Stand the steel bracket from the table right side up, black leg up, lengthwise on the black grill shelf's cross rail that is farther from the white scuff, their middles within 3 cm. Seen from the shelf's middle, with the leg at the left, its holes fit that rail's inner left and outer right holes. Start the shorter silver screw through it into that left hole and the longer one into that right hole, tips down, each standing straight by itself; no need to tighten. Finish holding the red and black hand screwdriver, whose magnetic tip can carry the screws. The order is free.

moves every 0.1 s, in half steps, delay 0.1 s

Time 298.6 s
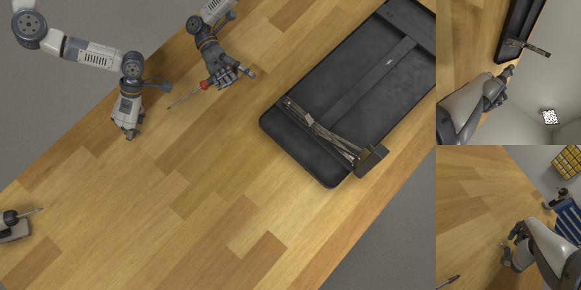C571 R429794368500600500463500407008t518530607i518563608m506543574r490540566l478539559e376722406 L500764390513449415446425537000t566405580i522464565m505467566r488468566l472462570e520731468

R500518498e501520506
R500536498e502536512
R500536500e502536514
R500526500e502526512
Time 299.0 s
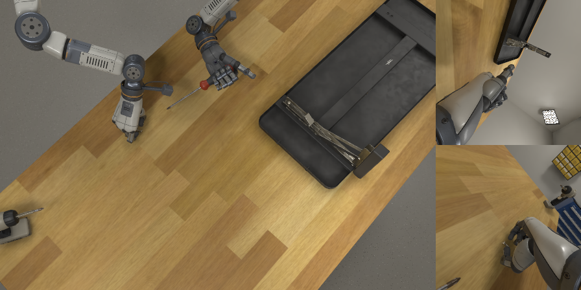C571 R429799368500600501463501407008t518530607i518563608m506543574r490540566l478539559e377726407 L500764390513449415446425537000t566405580i522464565m505467566r488468566l472462570e520731468

R500514502
hold
hold
Rt500504500i500496501
hold
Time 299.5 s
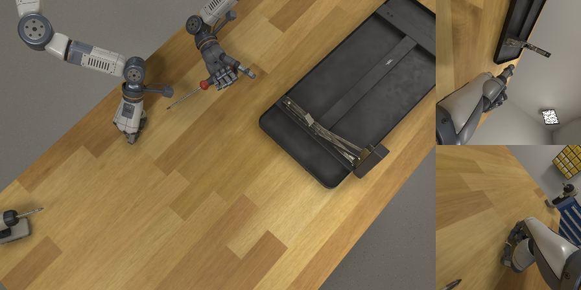C571 R429801367500600500463500407007t518531606i518563607m506543574r490540566l478539559e377729408 L500764390513449415446425537000t566405580i522464565m505467566r488468566l472462570e520731468

Rt500504500
Rt500503500i501495500
hold
Rt500502500i501495500
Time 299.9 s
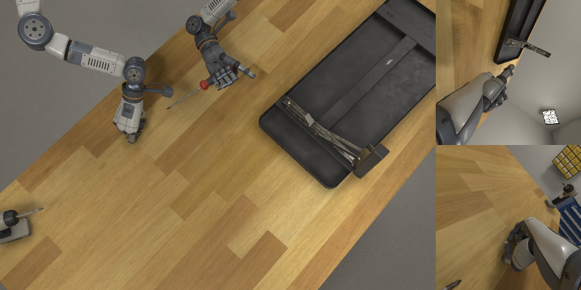C571 R429801367500600500463500407000t518535607i519558607m506543574r490540566l478539559e377729408 L500764390513449415446425537000t566405580i522464565m505467566r488468566l472462570e520731468

Rt500497500i500496501
Ri500496501
Rt500498500i500498501
Rt500503499i500499499m500500499
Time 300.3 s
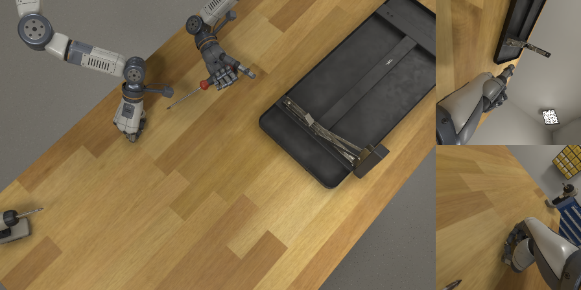C571 R429801367500600500463500407000t518534606i519553608m506543574r490540566l478539559e377729408 L500764390513449415446425537000t566405580i522464565m505467566r488468566l472462570e520731468

Rt500505498i500498498m500500497r500500497l500500497
Rt500505498l501500497
Rm500500497r500500497
Rm500500497r500500497l501501498
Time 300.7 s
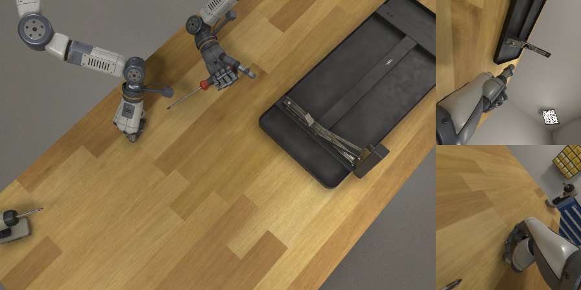C571 R429801368500600500463500407000t518537605i519553606m506543571r490540563l479539556e377729409 L500764390513449415446425537000t566405580i522464565m505467566r488468566l472462570e520731468

Rm500500497l500500498
Ri500498500m500500497r500500497l500500498
Rm500500497r500501498l500500498
hold
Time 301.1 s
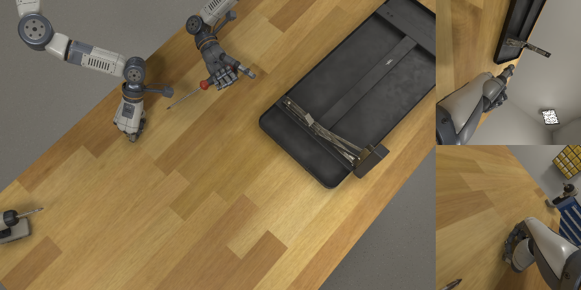C571 R429801368500600500463500407000t518537605i519553607m506544567r490540560l479540554e377729409 L500764390513449415446425537000t566405580i522464565m505467566r488468566l472462570e520731468

R500498500i500497499m500501498r500501499l500501498
R500494500500498500500e492506501
R503492504499490496500m500501498r499501499l500501499
R505492507498484490500
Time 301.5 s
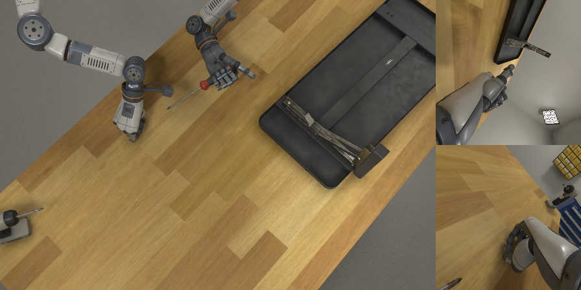C571 R429801368500600500464500407000t518537605i519552607m507544565r491541559l478541552e376729409 L500764390513449415446425537000t566405580i522464565m505467566r488468566l472462570e520731468

R509494507498478486500
R510496509497474484500t500503500r500501499
R510496509497472484500
R510498509499472484500
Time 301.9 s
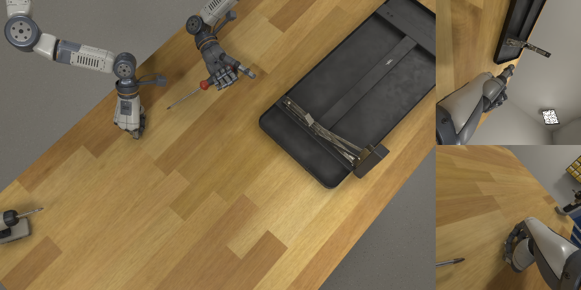C571 R432799369511599499482501402000t518537606i519552607m507545564r490542558l478541552e369729408 L500764390513449415446425537000t566405580i522464565m505467566r488468566l472462570e520731468

R510498511500474486500i501496498
R510498511497474484500
R511498508497474484500
R510500511499474484500
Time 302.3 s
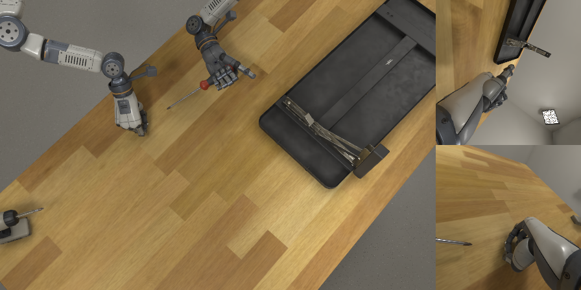C571 R435799372524597502505501400000t518538606i519552608m507545564r490542557l478541552e359728408 L500764390513449415446425537000t566405580i522464565m505467566r488468566l472462570e520731468

R510500509497474484500
R510502509497472484500
R512502510497472484500e475510510
R510504509499474484500e479512510
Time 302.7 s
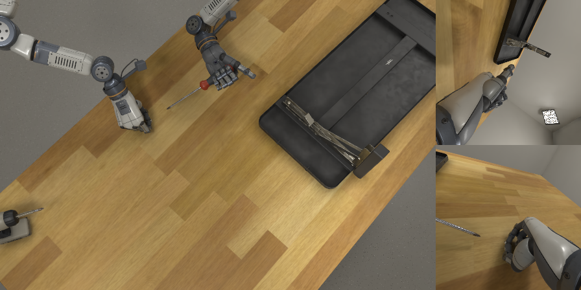C571 R437799374533594506523498403000t518538606i519552608m507545564r490542557l478541552e354729408 L500764390513449415446425537000t566405580i522464565m505467566r488468566l472462570e520731468

R510504509499474484500
R510504509498476486500
R507502503499486492500
hold
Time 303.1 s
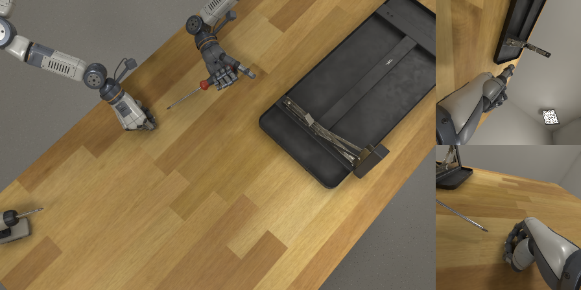C571 R440800376541590512541493409000t518538606i519552608m507545564r490542557l478541552e351730410 L500764390513449415446425537000t566405580i522464565m505467566r488468566l472462570e520731468

R500498500500500498500
hold
R500500500500500500500
hold
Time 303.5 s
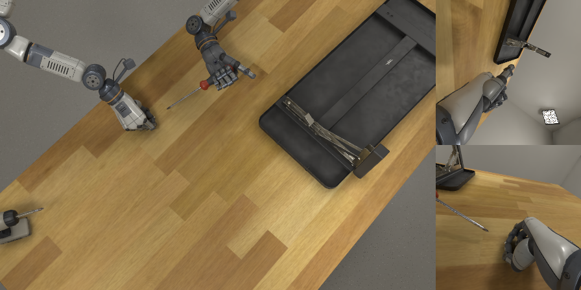C571 R440800376542590512541493409000t518538606i519552608m507545564r490542557l478541552e350730410 L500764390513449415446425537000t566405580i522464565m505467566r488468566l472462570e520731468

L498500500
L491506497
L483512495500498502500
L481512495
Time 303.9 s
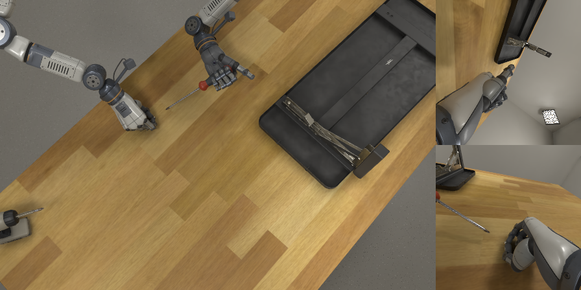C571 R440800376542590512541493409000t518538606i519552608m507545564r490542557l478541552e350730410 L499765390513449415446425537000t566405580i522464565m505467566r488468566l472462570e519732467

L483512495500498502500
L483514495
L481512495500498502500
L481512495
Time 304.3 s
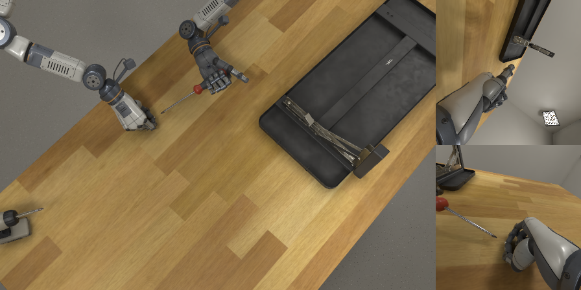C571 R440800376542590512541493409000t518538606i519552608m507545564r490542557l478541552e351730410 L495768388515449415446424536000t566405580i522464565m505467566r488468566l472462570e517737466

L483512495500498502500
L489508498
L496502499
Rt501502499i501495497
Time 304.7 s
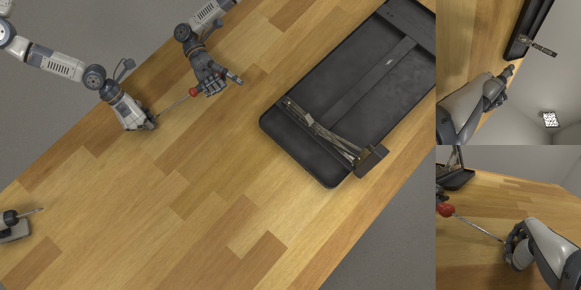C571 R440800376542590512541493409000t518538606i519552608m507545564r490542557l478541552e351730410 L492770388516449415446423536000t566405580i522464565m505467566r488468566l472462570e514741465

hold
hold
L498500498
L496500499
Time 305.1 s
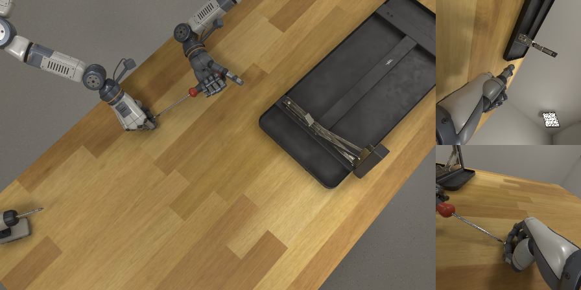C571 R440800376542590512541493409000t518537606i520552608m507545564r490542557l478541552e351730410 L492770388516449415446423536000t566405580i522464565m505467566r488468566l472462570e514741465

L495500497
L495500497
hold
hold
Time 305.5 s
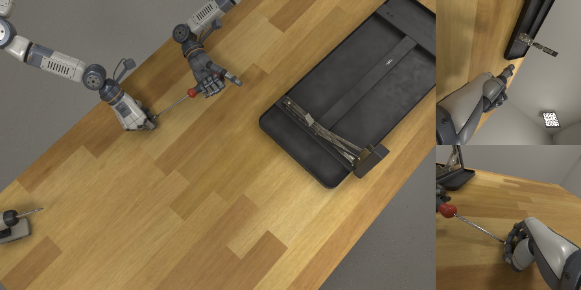C571 R440800376542590512541493409000t518537606i520552608m507545564r490542557l478541552e351730410 L491770387516449415447423536000t566405580i522464565m505467566r488468566l472462570e513742464

hold
hold
L498500500
hold
hold
hold
L498502500
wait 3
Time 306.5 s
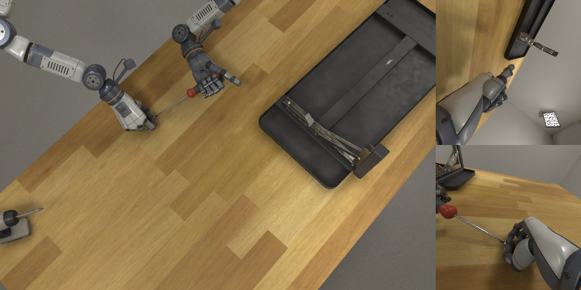C571 R440800376542590512541493409000t518537606i520551608m507545564r490542557l478541552e350730410 L490771387516449415447423536000t566405580i522464565m505467566r488468566l472462570e513742464

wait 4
Rt500502500i500498499 L500498500498500500500
Rt500501500i500499500
Rt500498500i500502500 L500500500
Rt500495501i500504500
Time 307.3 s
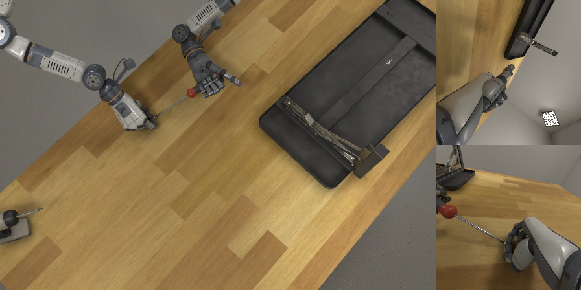C571 R440800376542590512541493409000t518537606i520552608m507545564r490542557l478541552e350730410 L490770387516449416446424536000t566405580i522464565m505467566r488468566l472462570e513742464

Rt500489501i499513500m500499503r500500502l500500502
Rt500489501i499514499m500499506r500500503l501498503
Rt500497499i498508499m500500506r500499504l501498503
Rt500502499i499502500m500500506r500500504l500499503
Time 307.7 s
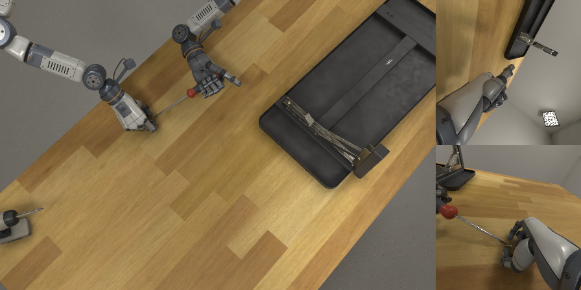C571 R440800376542590512541493409013t518526607i519565607m507544568r490542560l479540554e351730410 L490770387516449416447424536000t566405580i522464565m505467566r488468566l472462570e513742464

Ri499499501m500500504r500500502
Rm500500503r500500502l500500502
Rr500500502
Rm500500501l500500502
Rr500500502
Rr500499501 L502498502
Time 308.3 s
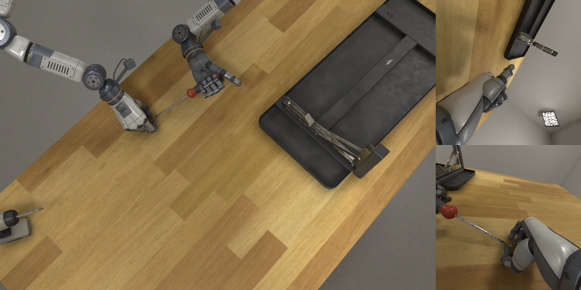C571 R440800376542590512541493409009t518530606i518565608m507544574r490542564l478539558e351730410 L490770387516449416447424536000t566405580i522464565m505467566r488468566l472462570e513742464

Rr500499501l501500501 L509496507
Rr500499501 L510500513502496502500
L505506515503492506500
L499510516501488508500
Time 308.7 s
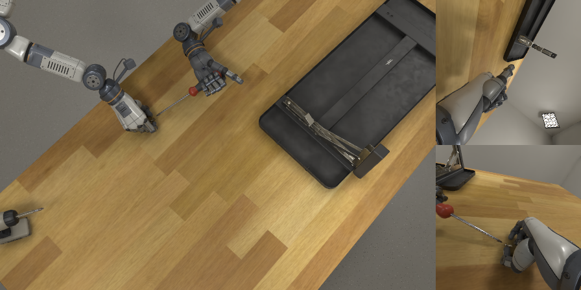C571 R440800376542590512541493409009t518530606i518565608m507544574r490541566l479539559e350730410 L492770389518450416446423534000t566405580i522464565m505467566r488468566l472462570e514741465

L497512517501488506500
L497512519503488506500
L497512519503488506500
L495510517501488506500e489512496
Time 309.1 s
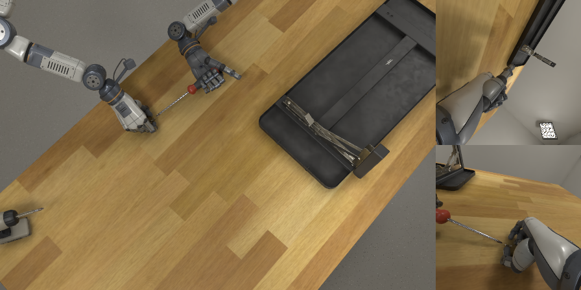C571 R440800376542590512541493409009t518530606i518565608m507544574r490540566l479539559e350730410 L492773394530452417447420528000t566405580i522464565m505467566r488468566l472462570e511745466

L495512517501488506500
L495512517501488506500
L495510519503488508500
L495510517503488508500
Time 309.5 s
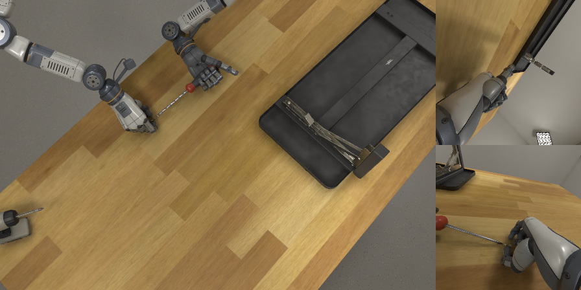C571 R440800376542590512541493409009t518530606i518565608m507544574r490540566l479539559e351730410 L491776397538454420448417523000t566405580i522464565m505467566r488468566l472462570e509747466

L493512517501488506500
L494508513501490504500
L499502506
hold
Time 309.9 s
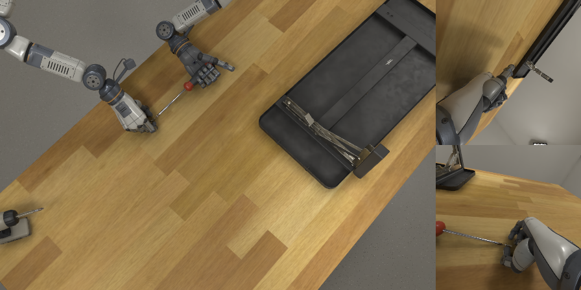C571 R440800376542590512541493409009t518530606i518565608m507544574r490540566l479539559e351730410 L490778400546457422450415518000t566405580i522464565m505467566r488468566l472462570e506751466

hold
hold
L498500498e495506509
L497500496e494508513
L495500497e494508511
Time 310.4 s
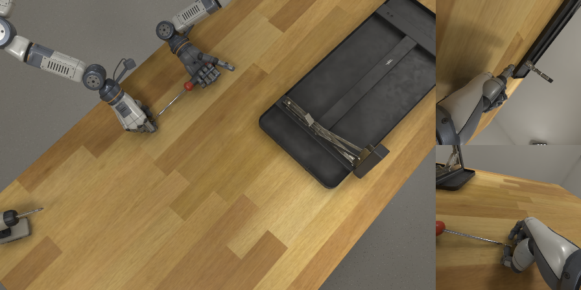C571 R440800376542590512541493409009t518530606i518565608m507544574r490540566l479539559e351730410 L490778400546457422450415518000t566405580i522464565m505467566r488468566l472462570e505751467

L495500497e495506507
Le497504505
L498500498
L495500497
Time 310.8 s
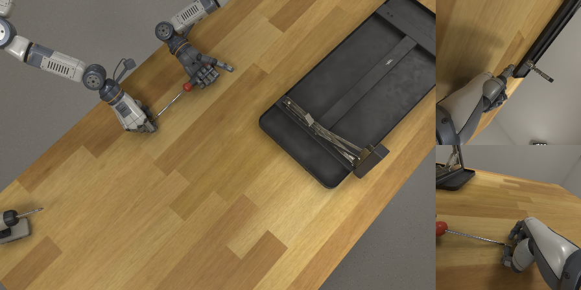C571 R440800376542590512541493409009t518530606i518565608m507544574r490540566l479539559e351730410 L489778400546457422450415518000t566405580i522464565m505467566r488468566l472462570e504753469

L495500497
hold
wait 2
L502500502
hold
